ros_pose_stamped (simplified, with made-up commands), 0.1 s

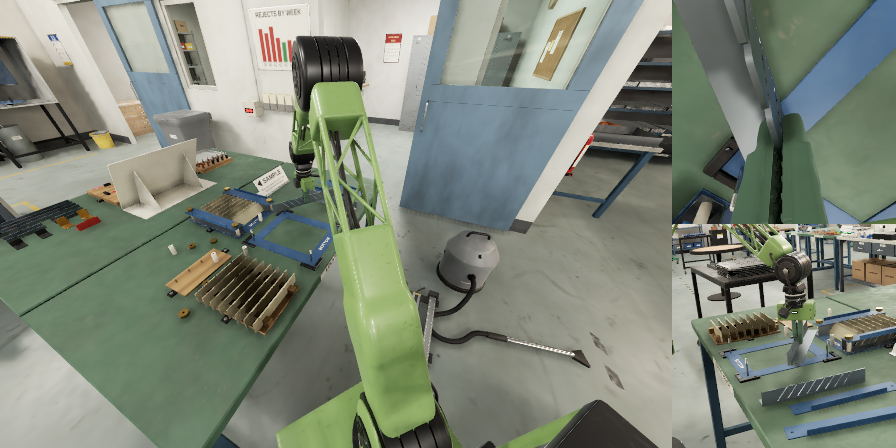R 879 -114 80, 0 0 -100, -100 -6 0, 3. Base. Camera 19 156 628, 72 -35 -60, -44 -90 0
pose: {position: {x: 0.8795, y: -0.1139, z: 0.0801}, orientation: {x: -0.728, y: 0.686, z: -0.001, w: 0.001}}
gripper: {position: 0.0027}
base: {forward: 0.0000, left: 0.0000, turn_left: 0.000}

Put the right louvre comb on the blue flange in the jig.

pose: {position: {x: 0.8606, y: -0.1057, z: 0.0827}, orientation: {x: -0.601, y: 0.799, z: -0.001, w: 0.000}}
gripper: {position: 0.0000}
base: {forward: 0.0001, left: -0.0001, turn_left: 0.000}
